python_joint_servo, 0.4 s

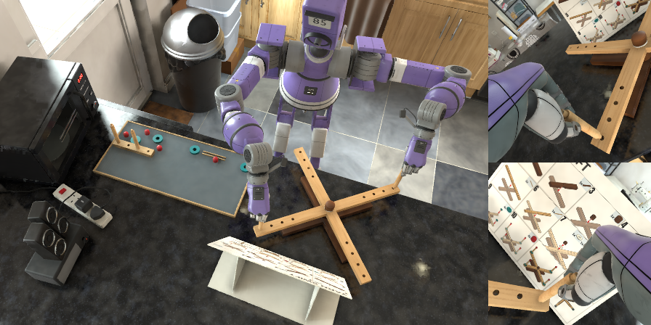R joints 117 23 -80 57 72 -68 26, 702 -117 181, 0 0 -100, 98 17 0, 3, tips 15 34 125, 16 58 126, 7 45 63, -10 43 55. L joints 130 87 -90 120 83 -70 24, 452 342 192, 3 2 -100, -98 17 -3, 3, tips 15 -35 124, 16 -60 125, 7 -45 63, -11 -43 56. Torso joints 460. Base. Camera 1295 -80 1345, -56 -9 -82, -17 99 1
right.servo_j([2.038, 0.396, -1.399, 0.994, 1.252, -1.187, 0.451])
right.gripper.move(0.003)
right.move_thumb(0.015, 0.034, 0.125)
right.move_index(0.016, 0.058, 0.126)
right.move_middle(0.007, 0.045, 0.063)
right.move_ring(-0.010, 0.043, 0.055)
left.servo_j([2.267, 1.517, -1.566, 2.088, 1.448, -1.217, 0.426])
left.gripper.move(0.003)
left.move_thumb(0.015, -0.035, 0.124)
left.move_index(0.016, -0.060, 0.125)
left.move_middle(0.007, -0.045, 0.063)
left.move_ring(-0.011, -0.043, 0.056)
torso.move(0.460)
base.move(0.000, 0.000, 0.000)

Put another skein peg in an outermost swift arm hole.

right.gripper.move(0.000)
right.move_thumb(0.016, 0.045, 0.121)
right.move_index(0.017, 0.048, 0.122)
right.move_ring(-0.010, 0.043, 0.056)
left.servo_j([2.260, 1.520, -1.569, 2.093, 1.442, -1.208, 0.429])
left.gripper.move(0.000)
left.move_thumb(0.016, -0.044, 0.121)
left.move_index(0.017, -0.051, 0.122)
left.move_middle(0.006, -0.045, 0.063)
